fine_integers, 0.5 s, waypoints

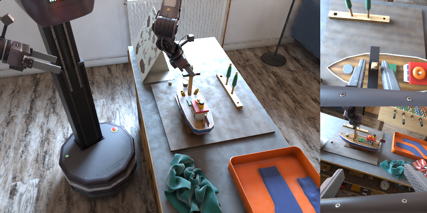R 407 -178 483, 34 79 -52, 94 -21 28, 110. L 472 365 234, 27 51 -82, 89 -46 1, 28. Base. Camera 1136 -343 945, -56 45 -69, 63 78 -1
40686,-17763,48285,-17805,-16618,-12573,11000,47243,36455,23397,-23325,-14319,-7391,2768,0,0,0

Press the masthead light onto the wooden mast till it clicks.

40680,-17793,48283,-17805,-16626,-12579,11000,44013,33962,28149,-23323,-14329,-7392,2768,-3,-2,1
